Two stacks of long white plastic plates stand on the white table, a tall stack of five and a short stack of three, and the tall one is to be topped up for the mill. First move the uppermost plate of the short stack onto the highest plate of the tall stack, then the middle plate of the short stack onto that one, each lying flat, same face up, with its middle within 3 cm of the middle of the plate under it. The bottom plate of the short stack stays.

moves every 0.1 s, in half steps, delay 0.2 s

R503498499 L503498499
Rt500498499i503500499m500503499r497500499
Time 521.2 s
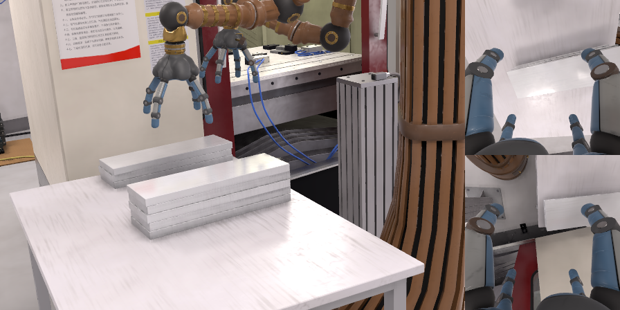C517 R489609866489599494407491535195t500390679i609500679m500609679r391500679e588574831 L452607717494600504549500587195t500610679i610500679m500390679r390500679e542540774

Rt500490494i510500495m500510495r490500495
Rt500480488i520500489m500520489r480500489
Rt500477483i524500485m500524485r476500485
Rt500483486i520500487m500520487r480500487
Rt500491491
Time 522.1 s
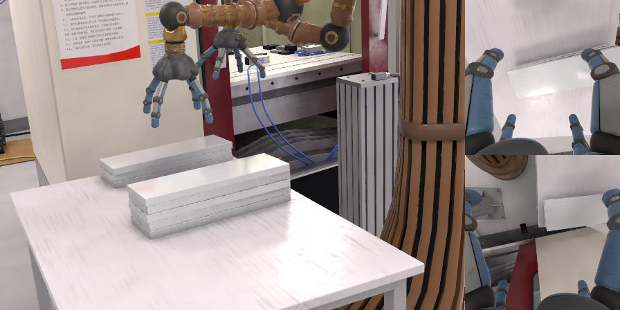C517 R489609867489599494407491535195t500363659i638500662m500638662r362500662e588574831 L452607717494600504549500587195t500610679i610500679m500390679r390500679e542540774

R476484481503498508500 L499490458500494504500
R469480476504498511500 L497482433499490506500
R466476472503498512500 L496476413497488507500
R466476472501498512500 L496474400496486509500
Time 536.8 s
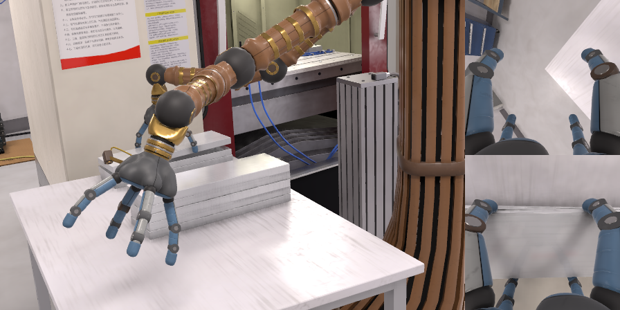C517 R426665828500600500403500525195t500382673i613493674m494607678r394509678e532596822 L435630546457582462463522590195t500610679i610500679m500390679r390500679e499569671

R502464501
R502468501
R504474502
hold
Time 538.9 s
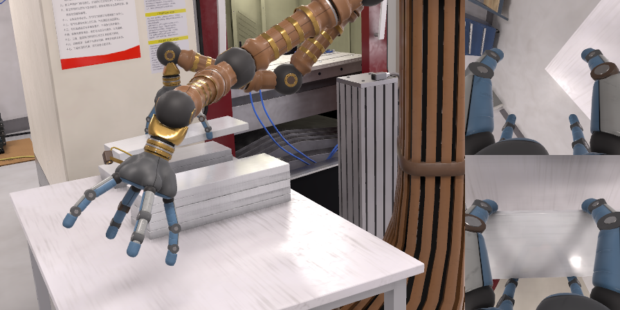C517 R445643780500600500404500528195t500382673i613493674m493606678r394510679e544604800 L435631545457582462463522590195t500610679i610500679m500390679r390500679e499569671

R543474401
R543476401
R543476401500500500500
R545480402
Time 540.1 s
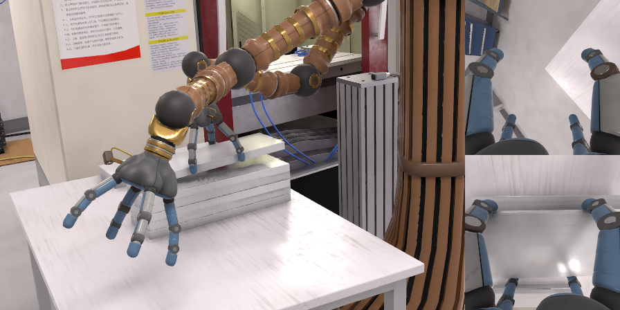C517 R470646716500600501404500529195t500382673i613493674m493606678r395510679e555600773 L436631545457582462463522590195t500610679i610500679m500390679r390500679e499569672

R504508500
R503504503
R505506504
R503500503
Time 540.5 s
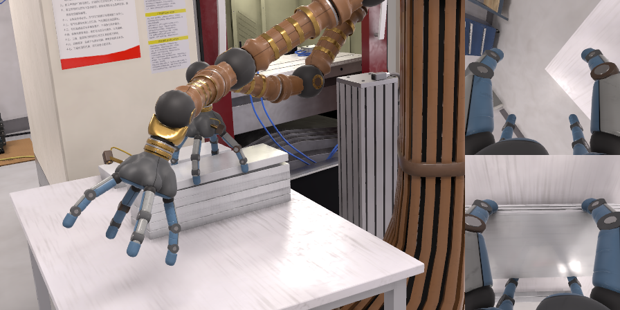C517 R471652714498600499404498529195t500382673i613493674m493606678r395510679e557602773 L435630546457582462463522590195t500610679i610500679m500390679r390500679e499569672

hold
hold
hold
R503510503t500511505i481504506m504479505r521496505
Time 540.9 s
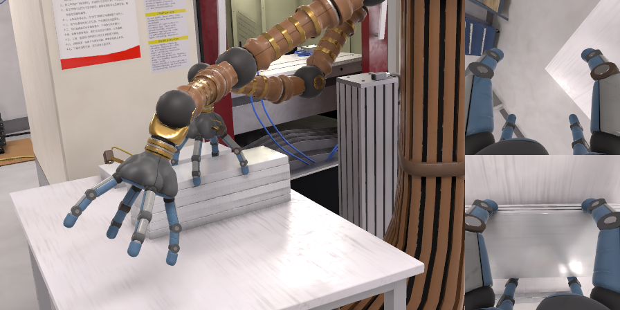C517 R471652714498600499404498529195t500382673i613493674m493606678r395510679e557602773 L436631545457582462463522590195t500610679i610500679m500390679r390500679e499569672

R503508503t500504502i494502503m502493503r507498503
R505504504t500499500i501500500m500501500r499500500
R503502503i501501500m500501500
R503500503t500499500i501501500m501501500r499499500
R503492503t500498500i502501501m501502501r499499501
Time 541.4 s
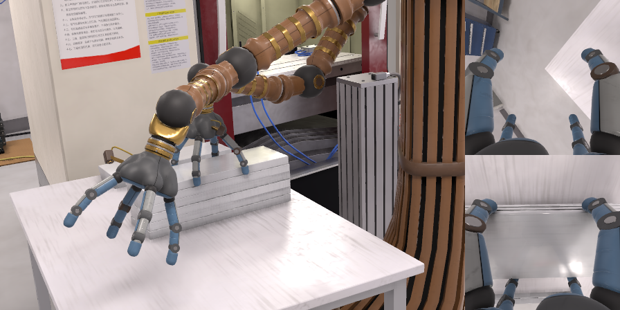C517 R471652714498600499404499529195t500380672i615492674m492608678r392511678e556601773 L436630545457582462463522590195t500610679i610500679m500390679r390500679e499569672

R504476506t500497499i505503500m503506499r495497499
R500458509t500495497i508505497m505512495r489495495
R496438520499500502500t500493494i510507494m506515491r485491491
R489424535499500508500t500490491i511505491m505517488r482493488
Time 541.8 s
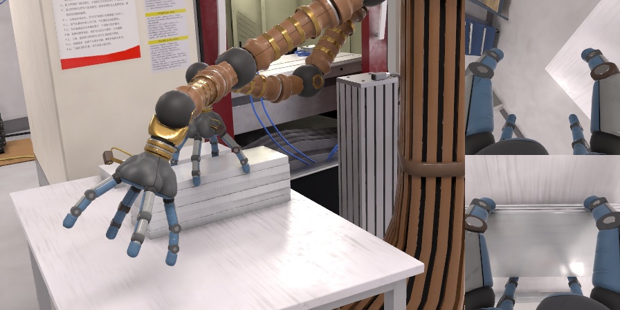C517 R471649715500600500404500529195t500377672i619493674m494612677r389509678e556600773 L436630545457582462463522590195t500610679i610500679m500390679r390500679e499569672

R483426554495500515500t500488489i514503490m503518488r481495488
R478434569492500523500i512501492m501515491r485498491
R477448577492500529500t500496496
R477462577491498531500r496499498
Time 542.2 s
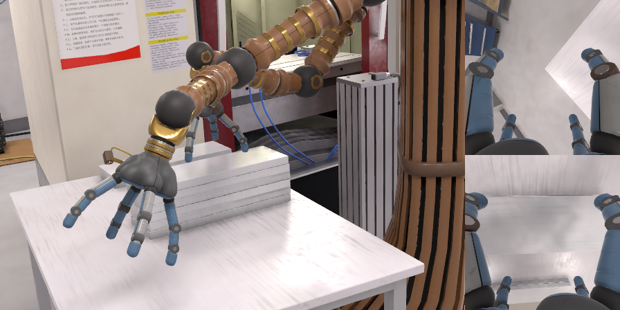C517 R467634723491600497405492529195t500365661i633499664m500632665r368501665e557605778 L436631545457582462463522590195t500610679i610500679m500390679r390500679e499569672

R474472578490498533500
R474478580492500534500
R472484584492502534500
R470490589491500531500
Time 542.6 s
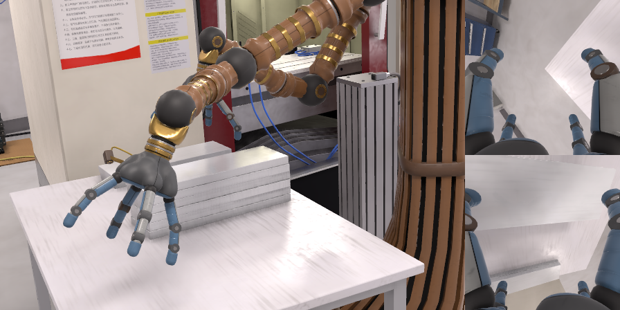C517 R459625742464593488410469529195t500363659i637499662m500639661r361500662e564615790 L436630546457582462463522590195t500610679i610500679m500390679r390500679e499569672

R466494597493500525500
R463498600494500519500
R463504600497500512500
R462510601
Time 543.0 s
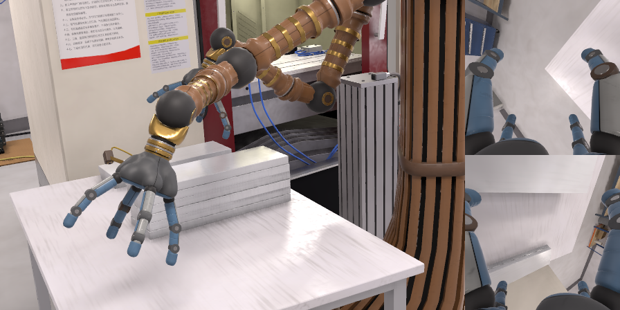C517 R452623760449584484416455531195t500363659i637499662m500639661r361500662e570622802 L436630546457582462463522590195t500610679i610500679m500390679r390500679e499569671

R461512599
R463518600
R464524598500500496500
R463526595503500488500e458480510
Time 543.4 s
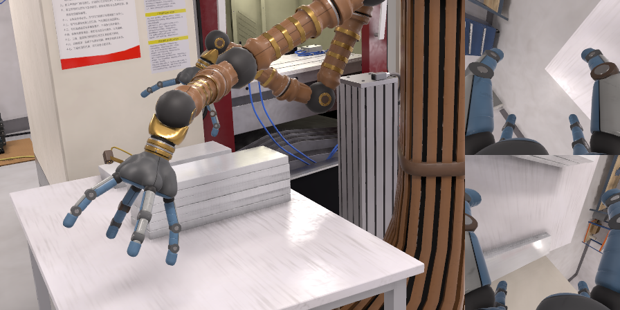C517 R443626781446583483417453531195t500363659i637499662m500639661r362500662e568623809 L436630545457582462463522590195t500610679i610500679m500390679r390500679e499569671

R463530589506502481500
R467536581509500474500
R468540578511500470500
R471542570512500468500
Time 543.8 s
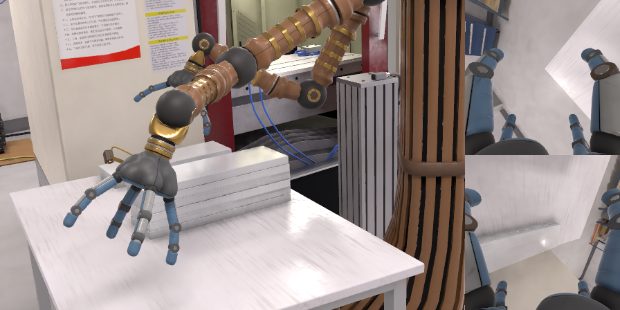C517 R435633801456589485413462530195t500363659i637499662m500639661r362500662e557617812 L436630546457582462463522590195t500610679i610500679m500390679r390500679e499569671

R474546565513500466500
R476552559512500468500
R479560554510500472500
R481568548511500474500
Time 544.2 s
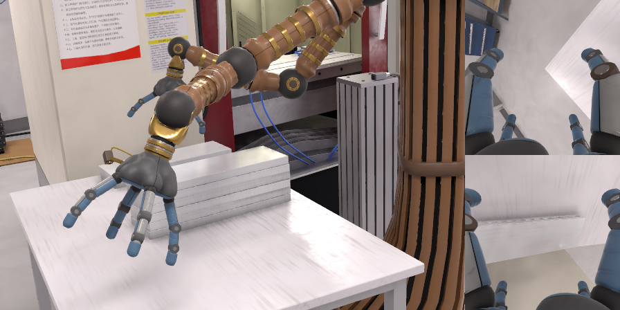C517 R429644817480598493405483527195t500363659i637499662m500639661r362500662e541605816 L436630545457582462463522590195t500610679i610500679m500390679r390500679e499569671

R487572536509500480500
R491574525506502487500
R497562516
R501542507502500501500
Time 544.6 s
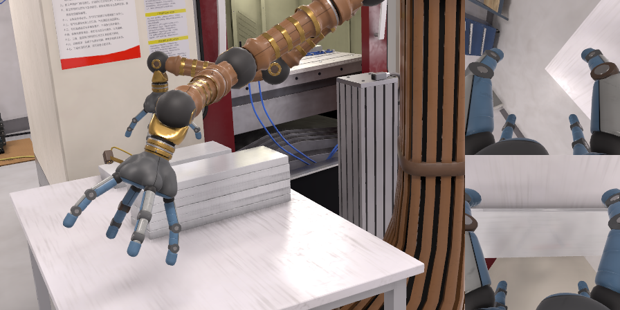C517 R425660826499600499403500526195t500363659i637499662m500639661r362500662e530593821 L436630546457582462463522590195t500610679i610500679m500390679r390500679e499569671

R502520501
R503504499
hold
hold
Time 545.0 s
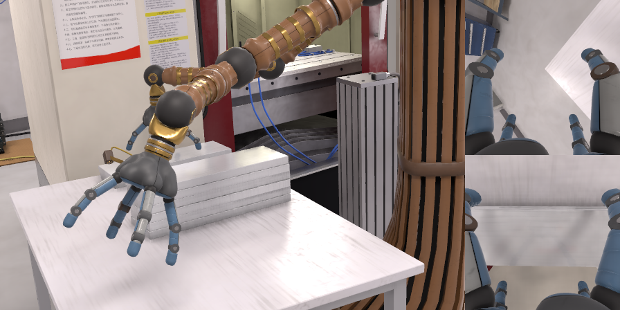C517 R424668828501600500403501526195t500363659i637499662m500639661r362500662e529593821 L436630545457582462463522590195t500610679i610500679m500390679r390500679e499569671

R501516503t500503503i498501501m500497501r502500501
R503532503t500506506i494501503m500493503r506500503
R503536503
R504530502t500505504i494500503m500494503r505500502
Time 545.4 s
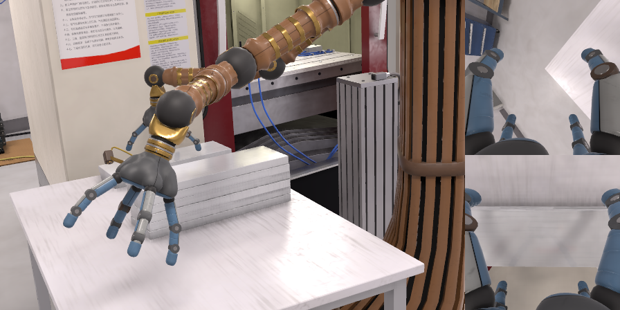C517 R424671828501600500403500526195t500364660i636500663m500637662r363500662e529592822 L436630545457582462463522590195t500610679i610500679m500390679r390500679e499569671

R504522502t500505504i495500503m500495503r505500502
R504514502t500505504i495500503m500495504r505500502
R504506502i495500504m500495504r504500503
R504500500t500505503i494500504m500494504r505500504
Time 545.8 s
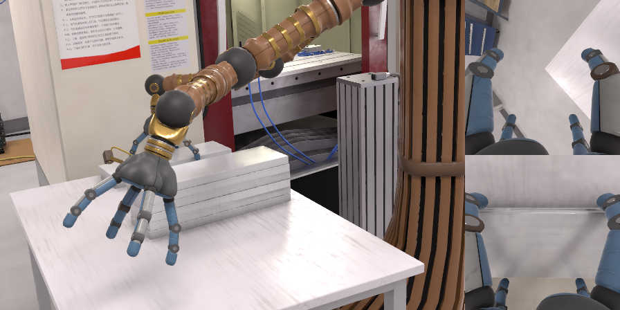C517 R424678828501600500403500526195t500371666i629500666m500629666r370500666e528591822 L436630545457582462463522590195t500610679i610500679m500390679r390500679e499569671

Rt500504503i495500504m500493505r505500504
Rt500504503i494500504m500494504r506500504
Rt500503502i499500500m500495503r506500504
Rt500499499i500500499m500494503r505500503
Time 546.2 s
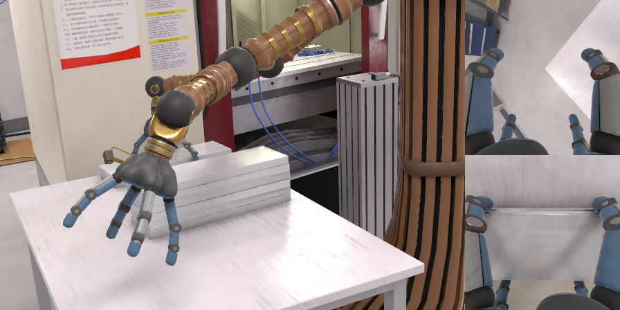C517 R424678828500600500403500526195t500377670i624500670m500622671r375500670e528591822 L436630545457582462463522590195t500610679i610500679m500390679r390500679e499569671

Rm501499500r505500503
Rr504500503
Ri501500500r504500503
Rt500501501i501500500m500501500r499500500
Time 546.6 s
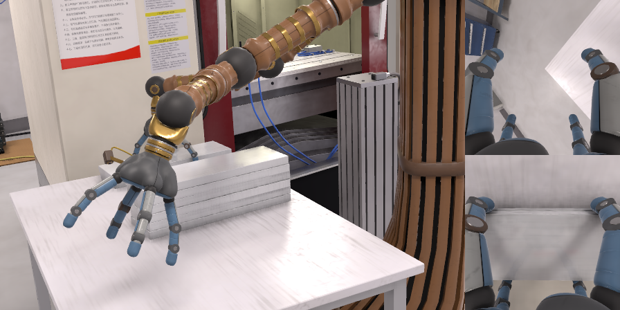C517 R424678828500600500403500526195t500376670i623500670m500619673r382500674e528592822 L436630546457582462463522590195t500610679i610500679m500390679r390500679e499569671

Rt500508504i489500505m500489505r512500504
Rt500517507i476500509m500475508r525500507
Rt500523508i466500511m500464510r536500509
Ri470502509m502469508r532498508
Rt500521507i473504508m505473507r529495507
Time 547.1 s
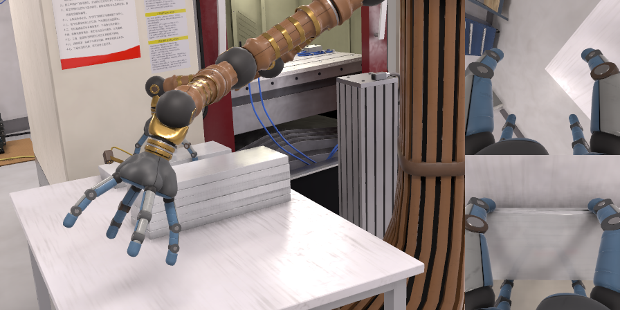C517 R424678828500600500404500526195t500380672i616496673m496611676r390504676e528591822 L436630545457582462463522590195t500610679i610500679m500390679r390500679e499569671

Ri475506508m507475507r528492507
Rr528491507
R504496502i475507508m508474507r528490507
R504492502i475507507r528489507
R502490501i475508507m509474507r528488507
R502486501r528487506
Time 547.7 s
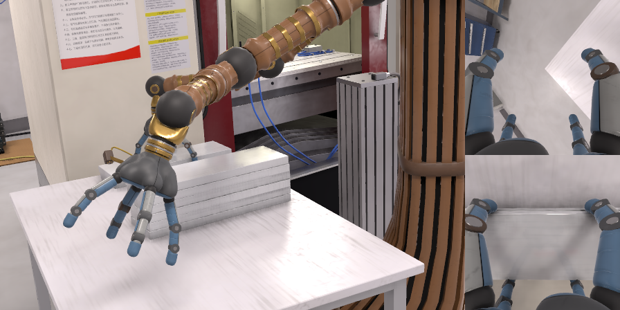C517 R424678828500600500404500526195t500381672i616497673m496611676r390504677e528592822 L436630545457582462463522590195t500610679i610500679m500390679r390500679e499569671

R502484501
R502482501t499519506i476509507m511474506r528485506
hold
R502480501i473503508m504471507r529496507
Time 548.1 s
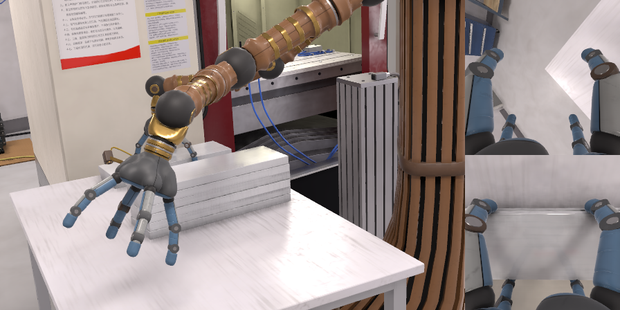C517 R424678828500600500404500526195t500381672i615497673m496611676r390504677e529593822 L435630546457582462463522590195t500610679i610500679m500390679r390500679e499569671

R504478502
R504476502
R504476502
R502476501
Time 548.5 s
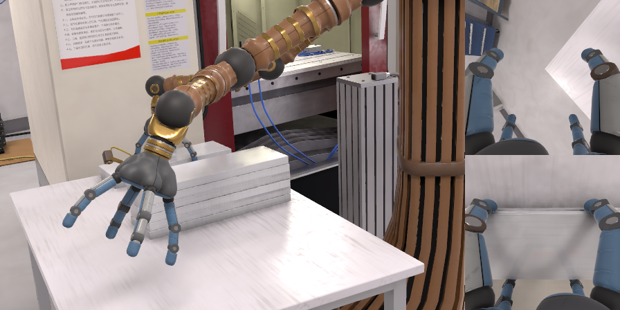C517 R424678828500600500404500526195t500383673i614494674m494609677r392507677e530594822 L435630546457582462463522590195t500610679i610500679m500390679r390500679e499569671

R502474501
R502474501
R504474502
R504476502
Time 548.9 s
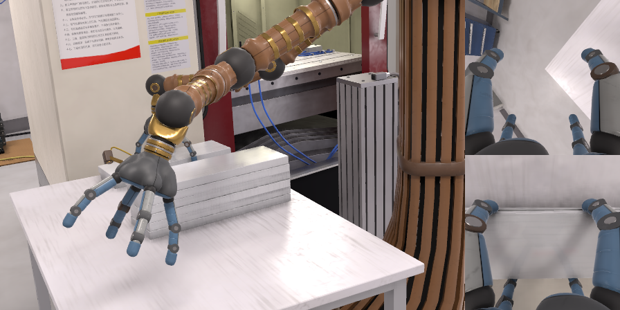C517 R424677828500600500403500526195t500383673i613493675m494608677r392508677e529593822 L435630546457582462463522590195t500610679i610500679m500390679r390500679e499569671

R504462500
R504460500
R504462502
R506468501
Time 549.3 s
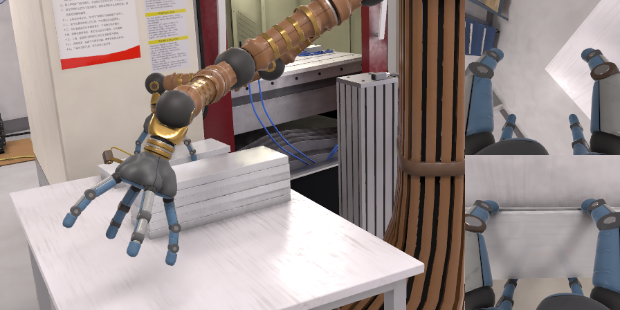C517 R424674828500600500403500526195t500383673i612493675m493608677r392509677e530594822 L435630546457582462463522590195t500610679i610500679m500390679r390500679e499569671

R504464502
R502460501
R504460502
R504464500
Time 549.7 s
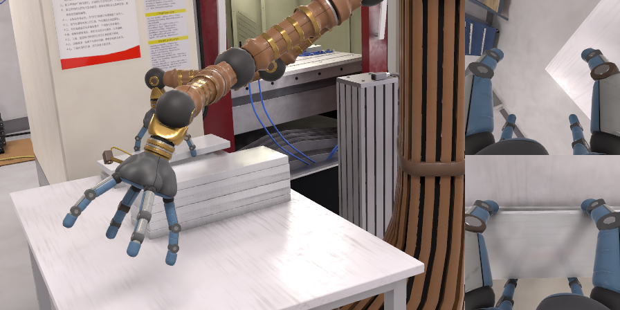C517 R424670828500600500403500526195t500384673i612493675m493608677r392509677e530594821 L435630546457582462463522590195t500610679i610500679m500390679r390500679e499569671

R504470500
R504474500
hold
hold
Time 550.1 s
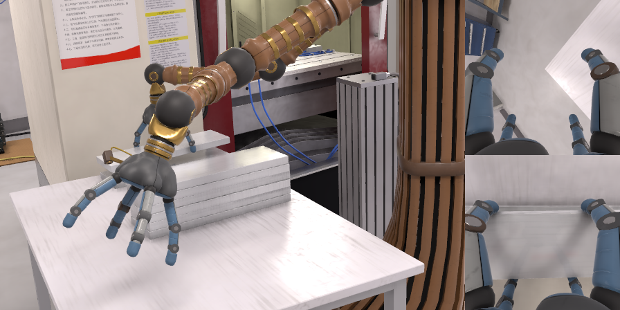C517 R424666828500600500403500526195t500384673i612493675m493608677r392509677e530594821 L435630546457582462463522590195t500610679i610500679m500390679r390500679e499569671

hold
R504480502
hold
R504478502
R504478500
hold
